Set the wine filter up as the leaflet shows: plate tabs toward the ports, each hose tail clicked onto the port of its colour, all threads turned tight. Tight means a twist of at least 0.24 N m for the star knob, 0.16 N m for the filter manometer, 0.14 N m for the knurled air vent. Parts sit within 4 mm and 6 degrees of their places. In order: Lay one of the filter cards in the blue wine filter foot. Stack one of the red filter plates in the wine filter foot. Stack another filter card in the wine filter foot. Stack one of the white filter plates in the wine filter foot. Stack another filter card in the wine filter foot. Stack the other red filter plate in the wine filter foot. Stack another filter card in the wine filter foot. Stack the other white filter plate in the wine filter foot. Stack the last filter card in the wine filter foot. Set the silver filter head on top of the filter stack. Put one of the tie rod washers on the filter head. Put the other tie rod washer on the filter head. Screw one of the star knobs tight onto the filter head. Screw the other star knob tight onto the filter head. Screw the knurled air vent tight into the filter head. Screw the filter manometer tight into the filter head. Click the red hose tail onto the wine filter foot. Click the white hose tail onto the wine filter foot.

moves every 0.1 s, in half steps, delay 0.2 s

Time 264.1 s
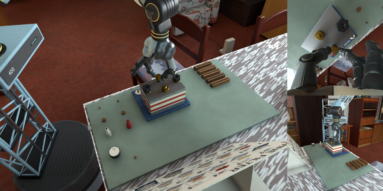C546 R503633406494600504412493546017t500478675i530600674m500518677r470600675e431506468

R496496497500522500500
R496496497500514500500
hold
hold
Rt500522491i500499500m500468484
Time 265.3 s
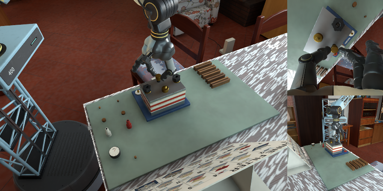C546 R503631406494600505420492559022t500475676i530600674m500520678r470600675e430506469

R441504413501432497500t500489501i500517488m500512501r500518488
R440516411501430497500t500488501i500518488m500513501r500519487
R440522411498430496500i500514490r500514489
R440522411498430496500t500495500i500509493m500506500r500509493e506468435
R440522409499430498500t500498500i500505496e506470430
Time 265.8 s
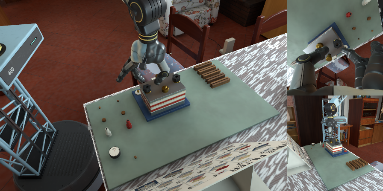C546 R493627391495600503402495521040t500467676i530615665m500530678r470615665e428494458

R438522410497430499500i500503497r500503497
R439522409497430499500r500501499
R440522409497430499500i500502498r500501499
R440524411498430501500i500504496r500504496
R440522411498432501500
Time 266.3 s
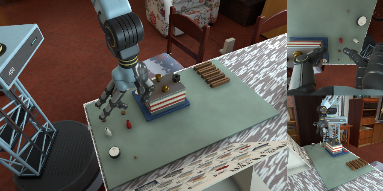C546 R477633368497600499409497460050t500462676i530622660m500536678r470622660e430486438

R441522413496432502500r500503497
R443526417496432500500i500505496r500504496
R453540432496430502500r500504496
R463554447498432501500i500503497
R478556469498446501500
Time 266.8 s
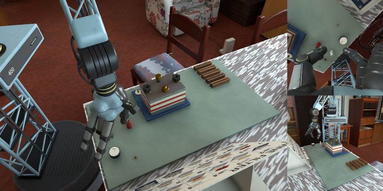C546 R463639346499600496449496414050t500462676i530622659m500536678r470622659e429480413

R489544487498464501500
R497524499498480501500
hold
R500502500
hold
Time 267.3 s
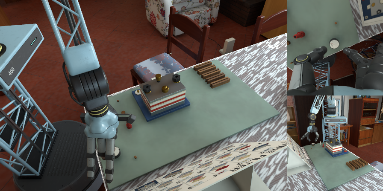C546 R458650339499600494488494401050t500462676i530625656m500536678r470622659e431483396

hold
R500520500
R501542497
R501552497
R502544499
